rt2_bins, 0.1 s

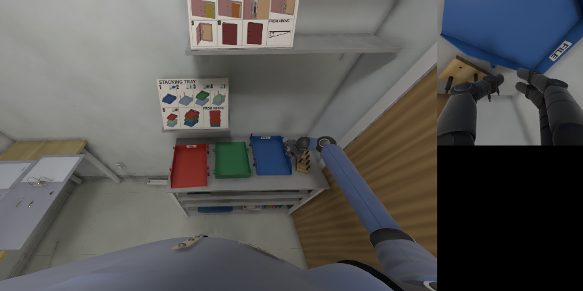R 836 -408 140, 50 -11 -86, 72 60 35, 24, tips 0 -24 176, 15 22 178, -15 23 178. Base. Camera 132 3 980, 62 10 -78, 15 -99 -1

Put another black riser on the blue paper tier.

0 120 112 127 127 129 125 215 128 128 128 128 128 128 128 128 128 128 128 128
